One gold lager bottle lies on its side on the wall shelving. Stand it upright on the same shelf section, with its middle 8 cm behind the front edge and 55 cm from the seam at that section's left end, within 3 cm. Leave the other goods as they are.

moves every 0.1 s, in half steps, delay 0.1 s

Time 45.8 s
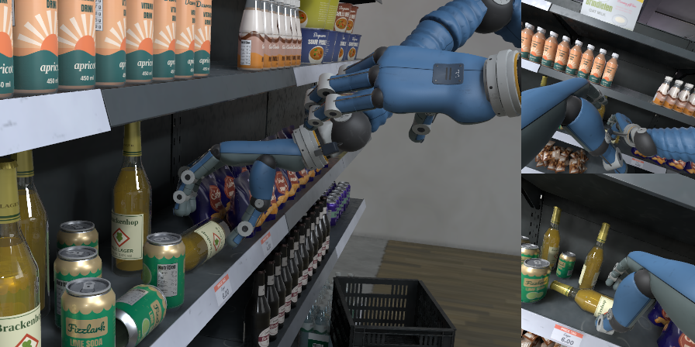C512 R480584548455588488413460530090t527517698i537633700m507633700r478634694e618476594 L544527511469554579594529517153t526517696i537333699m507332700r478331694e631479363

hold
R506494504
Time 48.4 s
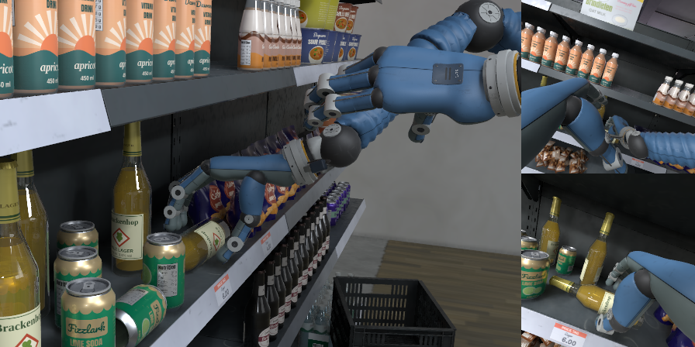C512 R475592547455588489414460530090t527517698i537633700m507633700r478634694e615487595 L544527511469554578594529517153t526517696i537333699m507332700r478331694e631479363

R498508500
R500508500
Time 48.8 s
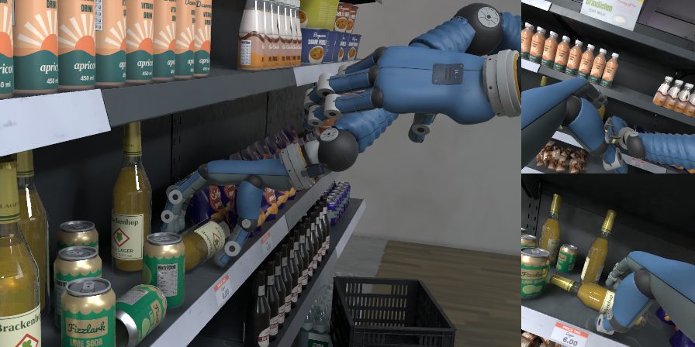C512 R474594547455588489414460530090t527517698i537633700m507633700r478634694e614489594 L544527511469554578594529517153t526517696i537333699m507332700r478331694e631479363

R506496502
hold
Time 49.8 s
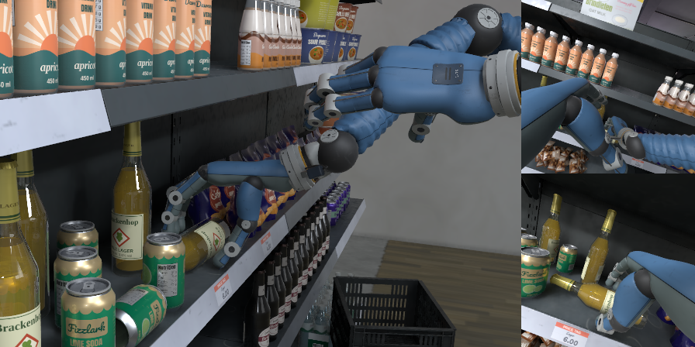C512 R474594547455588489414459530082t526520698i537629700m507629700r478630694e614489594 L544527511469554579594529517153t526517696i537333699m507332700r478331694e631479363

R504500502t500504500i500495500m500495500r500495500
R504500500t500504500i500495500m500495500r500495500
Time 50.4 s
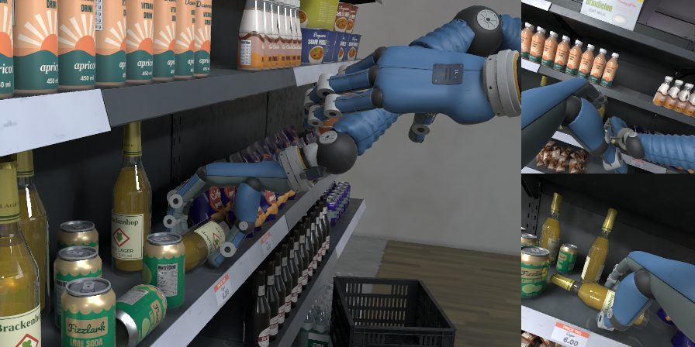C512 R473595547454588489414459530067t527527698i537620700m507620700r478621694e614490593 L544527511469554578594529517153t526517696i537333699m507332700r478331694e631479363

Rt499500500i500499500m500495500r500495500
Rt500506499i500497499m500499499r500495500
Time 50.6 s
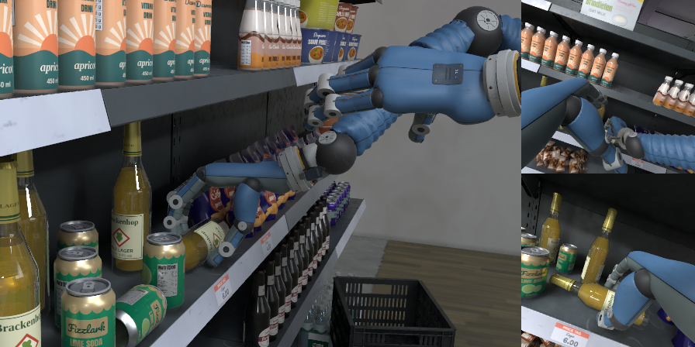C512 R473595547454588489414459530066t527527698i537619700m507619700r478619694e614490593 L544527511469554578594529517153t526517696i537333699m507332700r478331694e631479363

Rt501517497i500491498m500497498r500498499
Rt502528495i500486497m500494498r500496499
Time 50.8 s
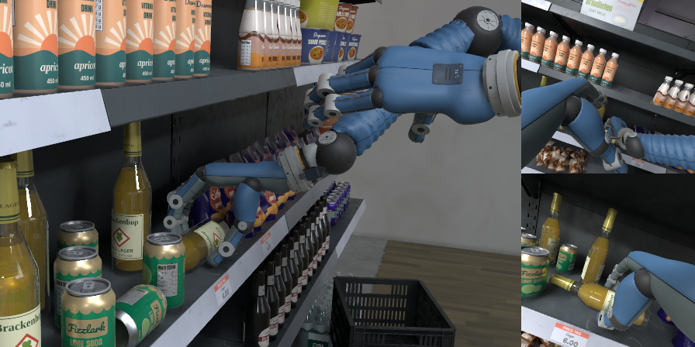C512 R473595547454588489414459530065t527528698i537618699m507618699r478617694e614490593 L544527511469554579594529517153t526517696i537333699m507332700r478331694e631479363

Rt502528495i500485498m500493499
Rt501528495i500484498m500491499r500496499
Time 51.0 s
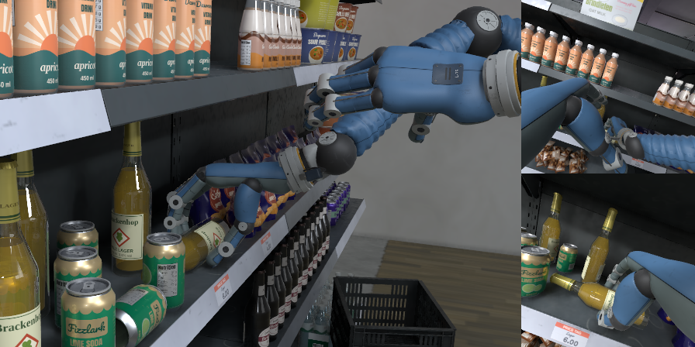C512 R473595547454588489414459530063t527530698i537618699m507618699r478618693e614490593 L544527511469554579594529517153t526517696i537333699m507332700r478331694e631479363

Rm500491498
Ri500484497
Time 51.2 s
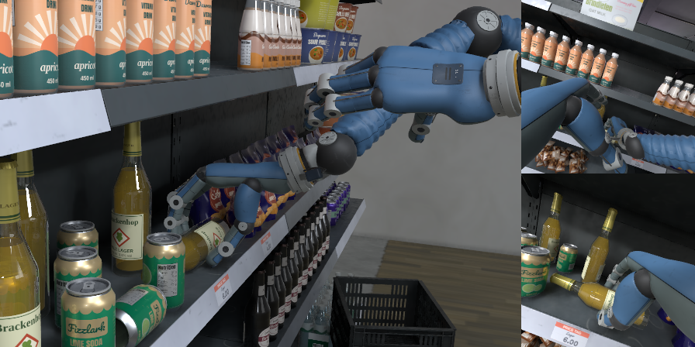C512 R473595547454588489414459530062t527529698i537618700m507618700r478618693e614490593 L544527511469554579594529517153t526517696i537333699m507332700r478331694e631479363

hold
R506500500
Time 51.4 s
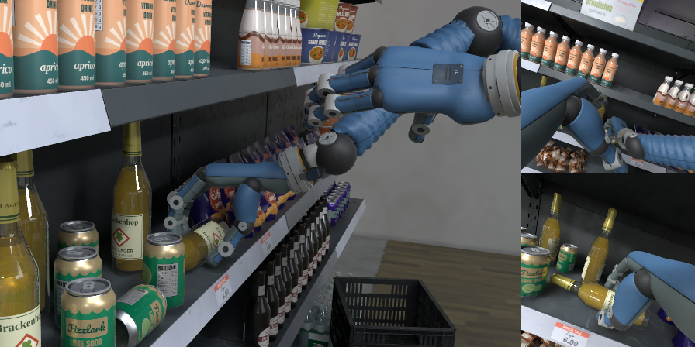C512 R473595547454588489414459530062t527529698i537618700m507618699r478617693e614490593 L544527511469554579594529517153t526517696i537333699m507332700r478331694e631479363

hold
hold
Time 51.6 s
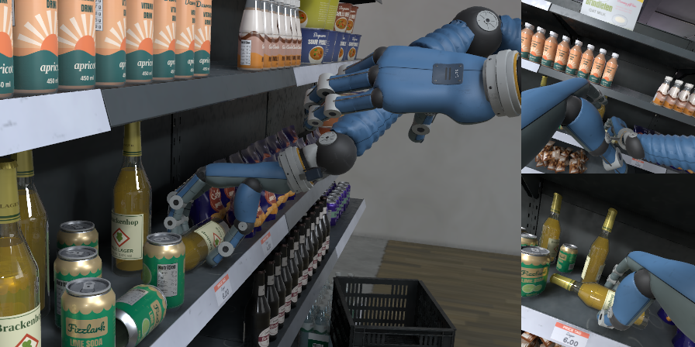C512 R473595547454588489414459530062t527529698i537618700m507618699r478617693e614490593 L544527511469554579594529517153t526517696i537333699m507332700r478331694e631479363

R506492506498500504500
R505484510493502507500
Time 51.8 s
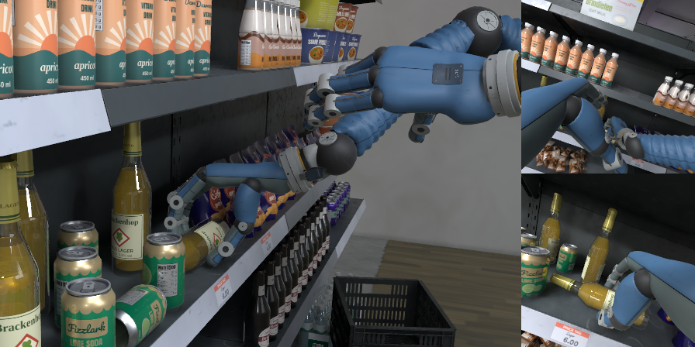C512 R473595547454588488414459530062t527529698i537618700m507618699r478617693e614490594 L544527511469554579594529517153t526517696i537333699m507332700r478331694e631479363

R504470520487502513500
R502452530482502519500
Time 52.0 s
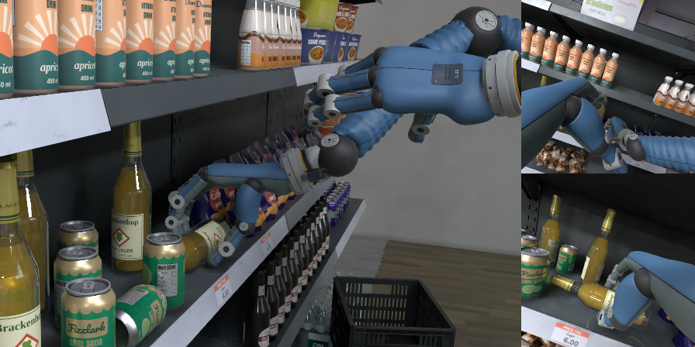C512 R473594547451586486415457532062t527529698i537617700m507617699r478617693e614490596 L544527511469554579594529517153t526517696i537333699m507332700r478331694e631479363

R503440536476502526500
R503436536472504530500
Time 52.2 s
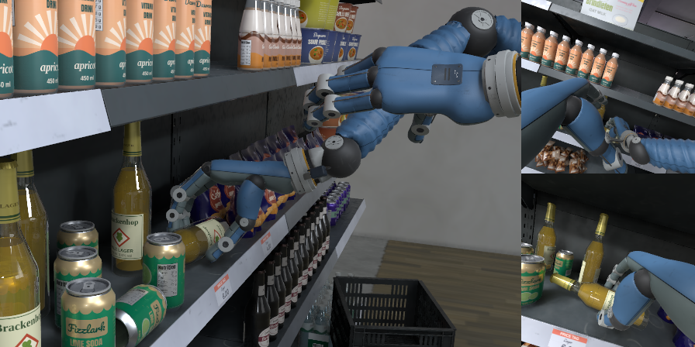C512 R473590550445582481419453535062t527529698i537617700m507617699r478617693e614490603 L544527511469554579594529517153t526517696i537333699m507332700r478331694e631479363

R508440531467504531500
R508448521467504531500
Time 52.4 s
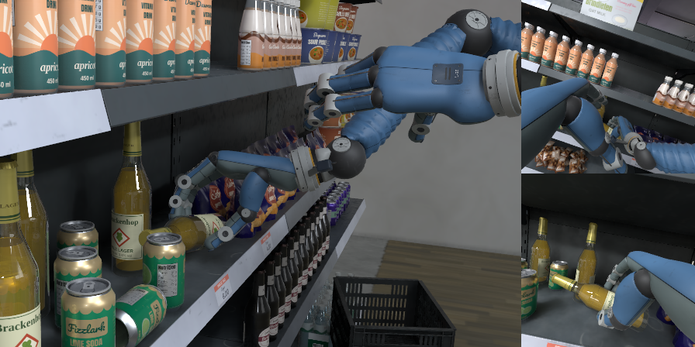C512 R473587552440576477422450539060t526530698i537616699m507616699r478616693e615491607 L545527511469554579594529517153t526517696i537333699m507332700r478331694e631479363

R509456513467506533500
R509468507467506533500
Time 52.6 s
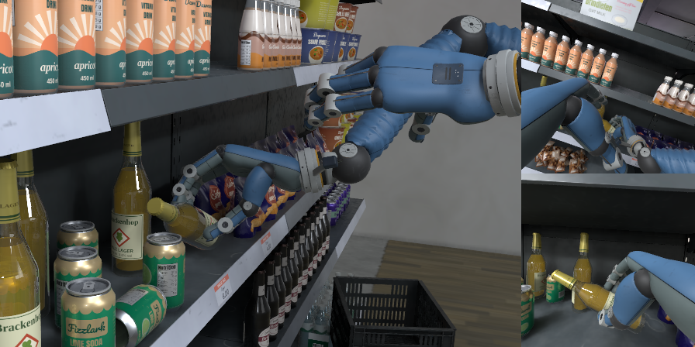C512 R474581553431566470429447547053t525535697i537613699m507615699r478614693e615496616 L545527511469554579594529517153t526517696i537333699m507332700r478331694e631479363

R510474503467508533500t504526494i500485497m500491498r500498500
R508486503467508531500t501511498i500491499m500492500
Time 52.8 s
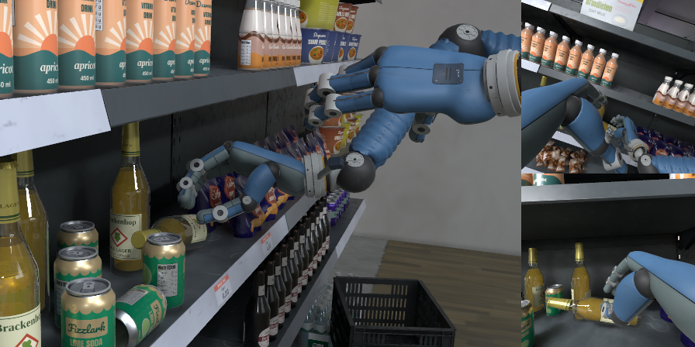C512 R474578553424555466436445553023t528557693i537602697m507609697r478614693e615501619 L545527511469554579594529517153t526517696i537333699m507332700r478331694e631479362

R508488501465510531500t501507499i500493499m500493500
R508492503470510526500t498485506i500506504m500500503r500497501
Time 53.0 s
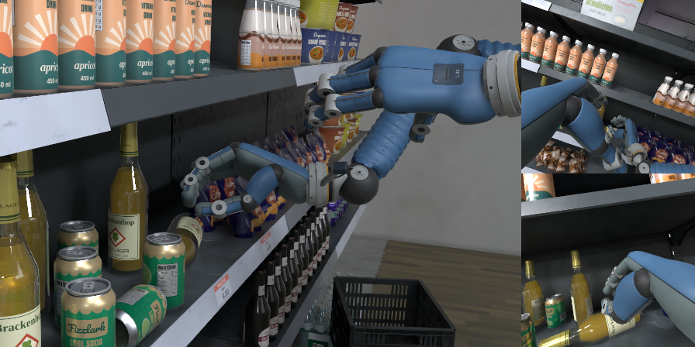C512 R474577553418545464443445560012t529562692i537596696m507603697r478612693e614507619 L544527511469554579594529517153t526517696i537333699m507332700r478331694e631479363

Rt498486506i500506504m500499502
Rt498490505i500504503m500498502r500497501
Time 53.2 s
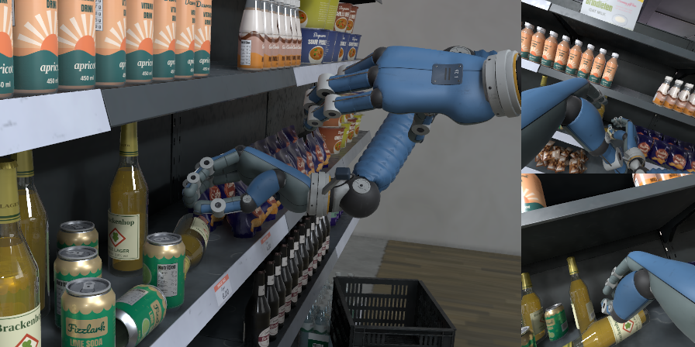C512 R474576553415537463448446566027t527550697i537602699m507605699r478611693e614512619 L544527511469554579594529517153t526517696i537333699m507332700r478331694e631479363

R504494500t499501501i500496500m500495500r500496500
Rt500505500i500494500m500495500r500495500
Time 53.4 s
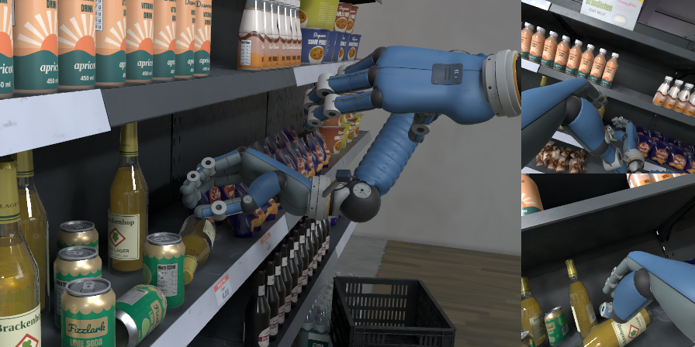C512 R474576553415536463448446567028t526549698i537602700m507602700r478610694e614513619 L544527511469554579594529517153t526517696i537333699m507332700r478331694e631479363

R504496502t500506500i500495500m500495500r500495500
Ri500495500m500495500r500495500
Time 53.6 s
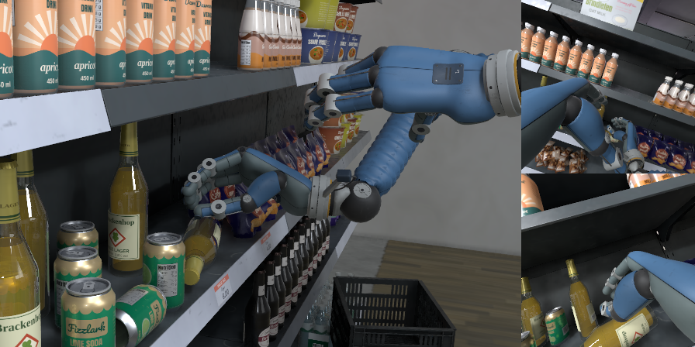C512 R474576553415536463448446567021t526552698i537598700m507599700r478606694e614513619 L545527511469554579594529517153t526517696i537333699m507332700r478331694e631479363

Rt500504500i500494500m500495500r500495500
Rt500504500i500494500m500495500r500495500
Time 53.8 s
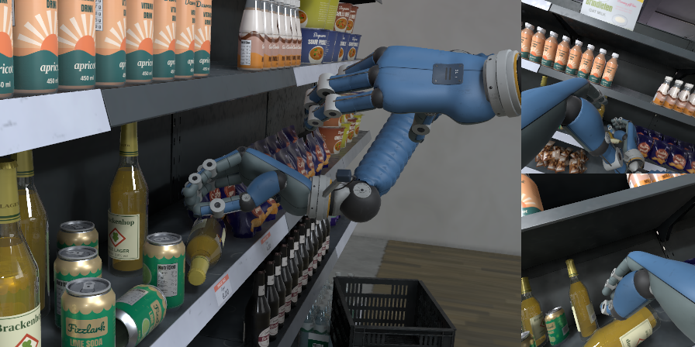C512 R474576553415536463448446567014t527555698i537594700m507595700r478602694e614513619 L544527511469554579594529517153t526517696i537333699m507332700r478331694e631479363

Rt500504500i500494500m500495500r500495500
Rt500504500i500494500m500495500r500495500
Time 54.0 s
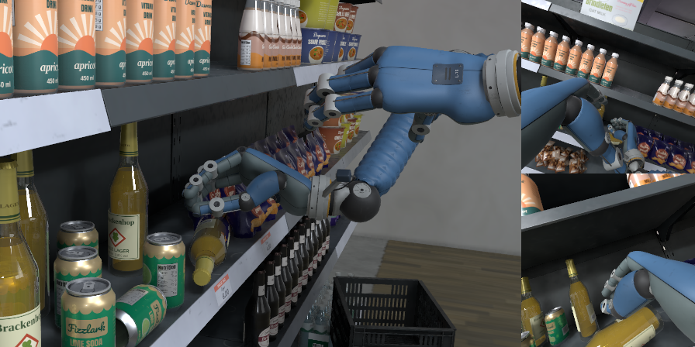C512 R474576553415536463448446567008t527558698i537590700m507592700r478599694e614513619 L544527511469554578594529517153t526517696i537333699m507332700r478331694e631479363

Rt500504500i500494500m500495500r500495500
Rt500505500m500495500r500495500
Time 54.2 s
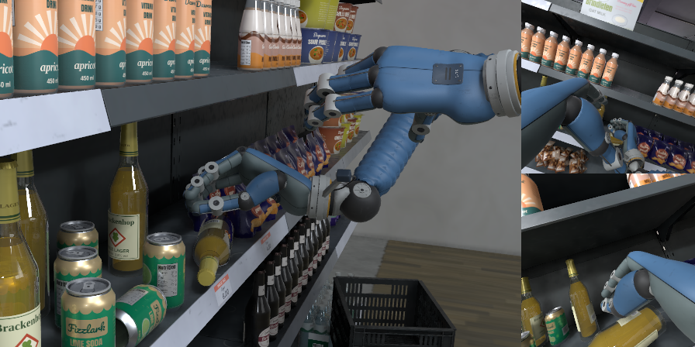C512 R474576553415536463448446567002t527560698i537587700m507589700r478596694e614513619 L544527511469554578594529517153t526517696i537333699m507332700r478331694e631479363

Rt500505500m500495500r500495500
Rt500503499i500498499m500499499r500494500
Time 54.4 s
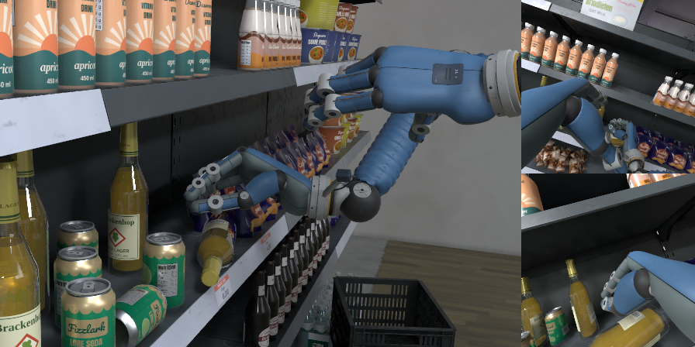C512 R474576553415536463448446567000t527563698i537585700m507586700r478593694e614513619 L544527511469554579594529517153t526517696i537333699m507332700r478331694e631479363

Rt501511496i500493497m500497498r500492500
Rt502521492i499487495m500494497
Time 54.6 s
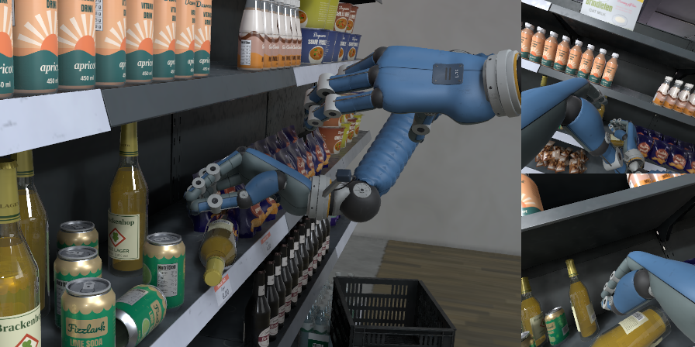C512 R474576553415536463448446567000t527563698i537585700m507585699r478590694e614513619 L544527511469554579594529517153t526517696i537333699m507332700r478331694e631479363

Rt501515495i499490497m500496499
Rt501509497i500493498m500499500
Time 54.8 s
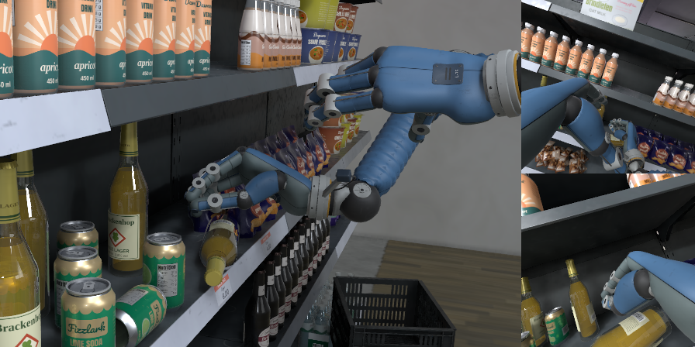C512 R474576553415536463448446567000t526567697i537584700m507581698r478585694e614513619 L544527511469554579594529517153t526517696i537333699m507332700r478331694e631479363

R504490502502498498500t500495500i501505500m500510502r499510502
R506484500504496496500t500475503i501531503m499529504r499527502
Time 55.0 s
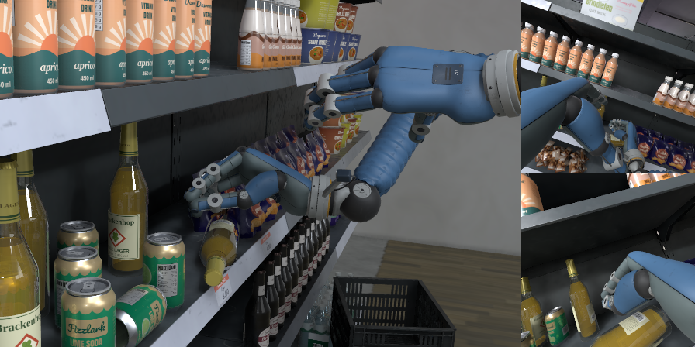C512 R474576553415537462448446566000t526565697i537585700m507584698r478587694e614512619 L544527511469554579594529517153t526517696i537333699m507332700r478331694e631479363

R506472500507490491500t500458502i502549501m500547502r500544500
R510464501509484487500t500456501i499537500m500535500r501534499
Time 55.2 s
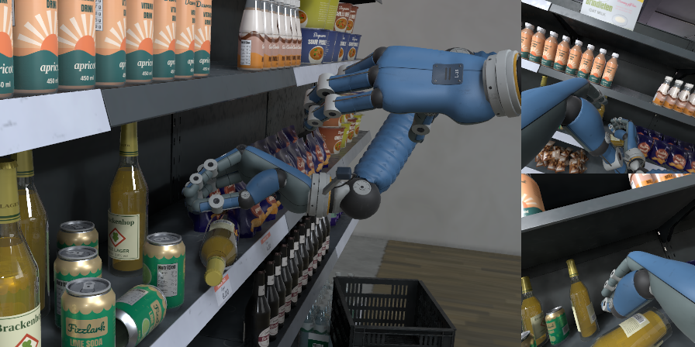C512 R474575553416538462447446565022t526553699i538602702m507601701r477603696e614511619 L544527511469554579594529517153t526517696i537333699m507332700r478331694e631479363

R512456503514478481500t500469499i499519498
R518456501518476477500i499509498m500511499r500511499
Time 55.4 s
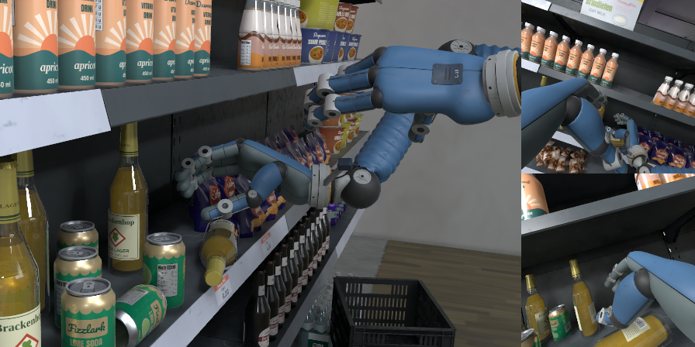C512 R475572552420544458440447559083t526520699i537629701m507627700r478629694e616503623 L544527511469554579594529517153t526517696i537333699m507332700r478331694e631479363

R524464500520474476500
R530474500520474476500t500499499i500504499
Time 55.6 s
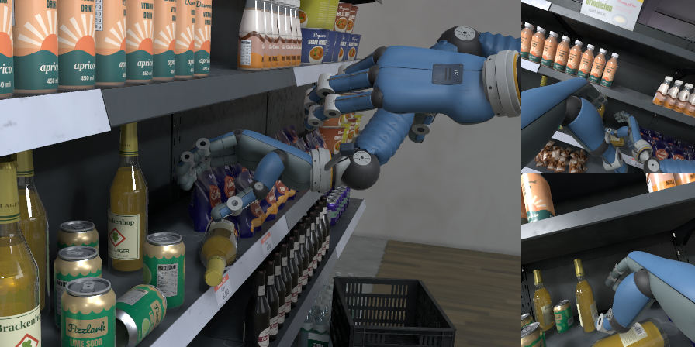C512 R477569552427552455432448551094t526514698i537634700m507633700r478635694e618495626 L545527511469554579594529517153t526517696i537333699m507332700r478331694e631479363

R534490499522474474500
R534502503524476474500
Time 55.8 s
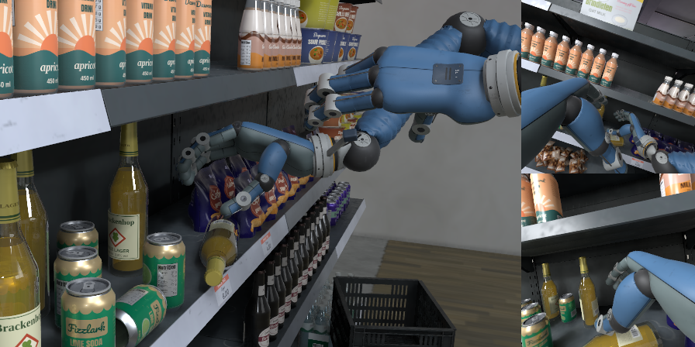C512 R479568552433558453426450545095t526514698i537635700m507635700r478636694e619491627 L545527511469554579594529517153t526517696i537333699m507332700r478331694e631479363

R534512501524478474500
R532520503526480474500
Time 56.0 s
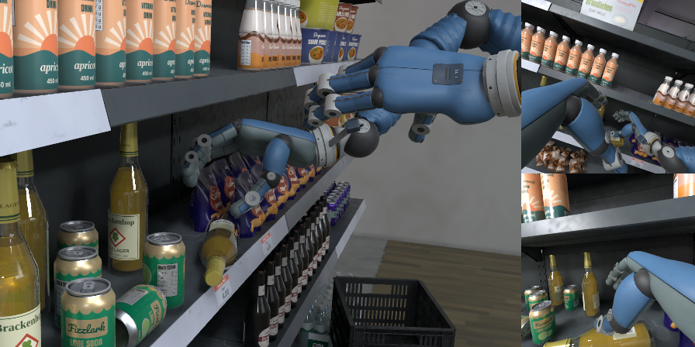C512 R483570552444568454417454533095t526514698i537635700m507635700r478636694e622482628 L544527511469554579594529517153t526517696i537333699m507332700r478331694e631479363

R530522502526480474500
R524522506530482476500
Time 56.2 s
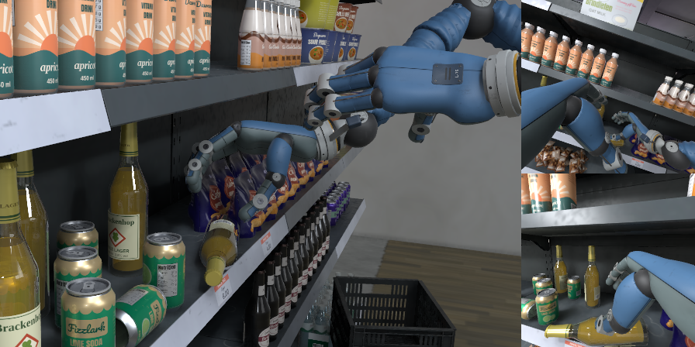C512 R486573551452576455412459524095t526514698i537635700m507635700r478636694e623477625 L544527511469554579594529517153t526517696i537333699m507332700r478331694e631479363

R517522511530482476500
R513522511532484478500
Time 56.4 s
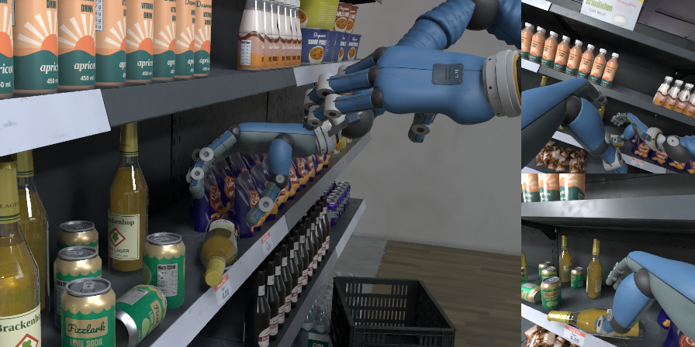C512 R488575552458581458409462518095t526514698i537635700m507635700r478636694e624474623 L544527511469554578594529517153t526517696i537333699m507332700r478331694e631479363

R507522513530486480500
R503520510527488484500
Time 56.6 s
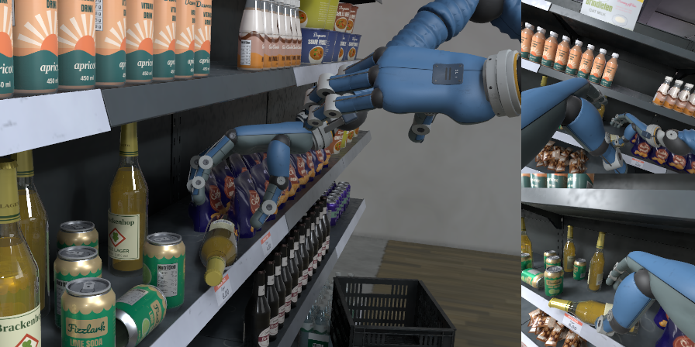C512 R489578553467587464406468509095t526514698i537635700m507635700r478636694e624470618 L544527511469554578594529517153t526517696i537333699m507332700r478331694e631479363

R501516510521492488500
R501510508517494493500
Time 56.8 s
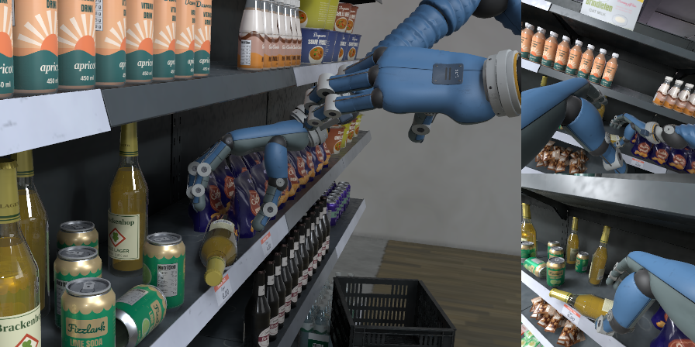C512 R489581554473591469404472503095t526514698i537635700m507635700r478636694e624468611 L544527511469554578594529517153t526517696i537333699m507332700r478331694e631479363

hold
hold
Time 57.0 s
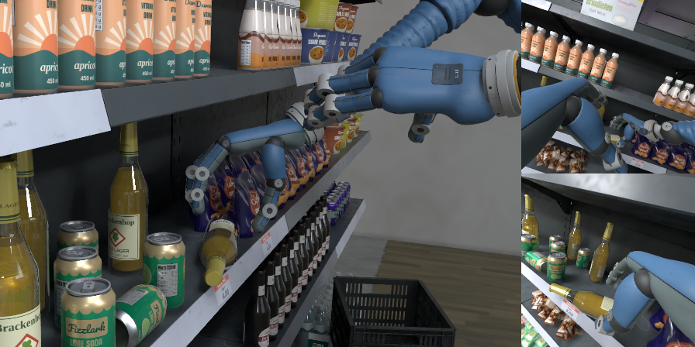C512 R489582555476593472403475499095t526514698i537635700m507635700r478636694e623467606 L544527511469554578594529517153t526517696i537333699m507332700r478331694e631479363

hold
hold
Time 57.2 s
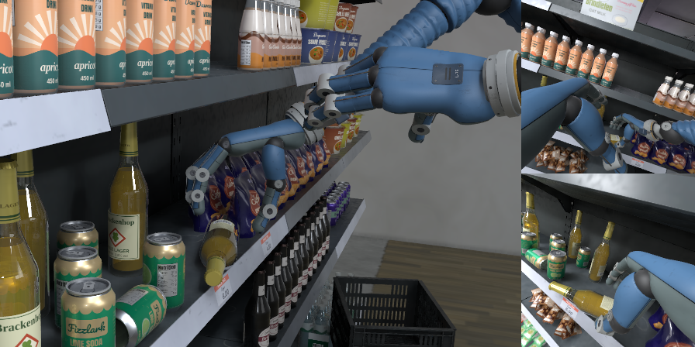C512 R489582555475593473403474499095t526514698i537635700m507635700r478636694e624467605 L545527511469554578594529517153t526517696i537333699m507332700r478331694e631479363

hold
hold
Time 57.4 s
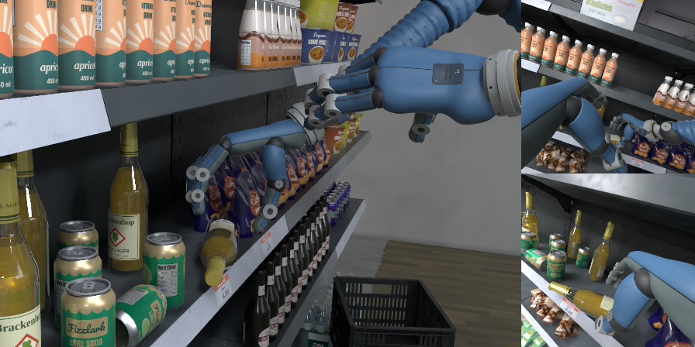C512 R489582555475593474403474499095t526514698i537635700m507635700r478636694e624467605 L545527511469554578594529517153t526517696i537333699m507332700r478331694e631479363

hold
R502502500
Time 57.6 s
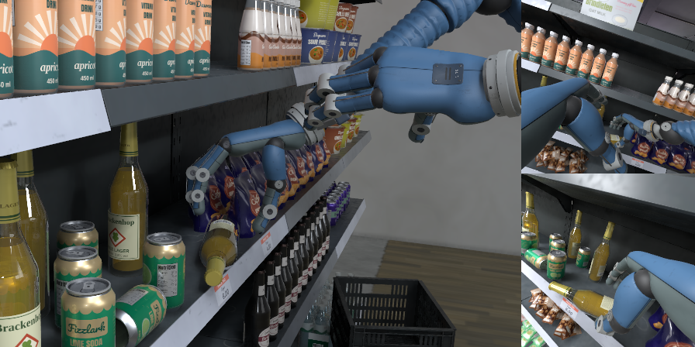C512 R489582555475593474403474500095t526514698i537635700m507635700r478636694e623467604 L544527511469554578594529517153t526517696i537333699m507332700r478331694e631479363

R500510500
R496524496
